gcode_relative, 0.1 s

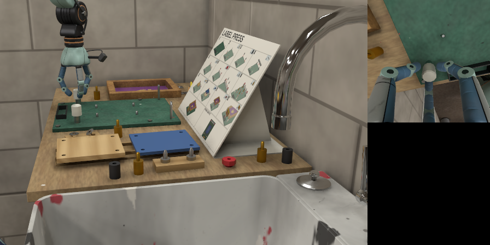R 197 395 57, 0 0 -100, -55 -84 0, 37, tips 0 -27 147, 23 13 147, -23 13 146. Base. Camera 543 -974 391, 0 95 -30, 100 0 1

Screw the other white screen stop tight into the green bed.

G91 G1 X0.0 Y0.0 Z0.0 A0.0 B0.0 C0.0 S27.8
